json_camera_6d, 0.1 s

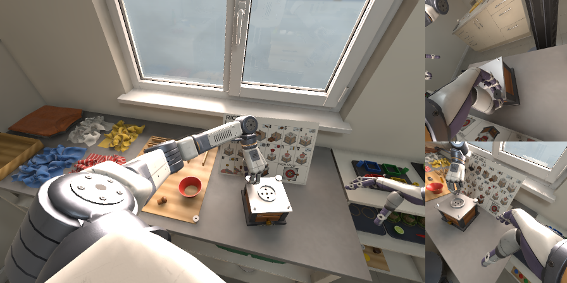R 469 191 567, -43 70 57, -17 -68 71, 96, tips 15 -12 123, 21 106 124, 4 106 125, -13 107 122, -28 104 102. L 148 150 746, 0 72 69, -37 -64 67, 18, tips 15 -29 124, 23 -62 125, 6 -62 125, -10 -43 56, -22 -41 51. Base. Camera 753, 0 -72 -69
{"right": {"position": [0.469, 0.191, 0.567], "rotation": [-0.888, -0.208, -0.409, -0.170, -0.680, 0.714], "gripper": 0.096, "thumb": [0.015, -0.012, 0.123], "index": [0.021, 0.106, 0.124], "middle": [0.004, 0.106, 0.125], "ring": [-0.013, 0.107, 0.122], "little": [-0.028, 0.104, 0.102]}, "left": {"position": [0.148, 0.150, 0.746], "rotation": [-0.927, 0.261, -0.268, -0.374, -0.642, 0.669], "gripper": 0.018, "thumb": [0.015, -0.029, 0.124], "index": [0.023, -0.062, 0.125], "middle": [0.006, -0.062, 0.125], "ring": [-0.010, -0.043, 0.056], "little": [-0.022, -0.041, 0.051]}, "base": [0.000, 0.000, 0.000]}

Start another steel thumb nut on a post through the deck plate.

{"right": {"position": [0.469, 0.192, 0.567], "rotation": [-0.888, -0.209, -0.410, -0.169, -0.680, 0.713], "gripper": 0.096, "thumb": [0.015, -0.012, 0.123], "index": [0.021, 0.106, 0.124], "middle": [0.004, 0.106, 0.125], "ring": [-0.013, 0.107, 0.122], "little": [-0.028, 0.104, 0.102]}, "left": {"position": [0.149, 0.151, 0.745], "rotation": [-0.988, -0.107, 0.116, 0.157, -0.684, 0.713], "gripper": 0.003, "thumb": [0.015, -0.045, 0.119], "index": [0.022, -0.054, 0.122], "middle": [0.006, -0.057, 0.123], "ring": [-0.010, -0.043, 0.056], "little": [-0.021, -0.041, 0.051]}, "base": [0.000, 0.000, 0.000]}
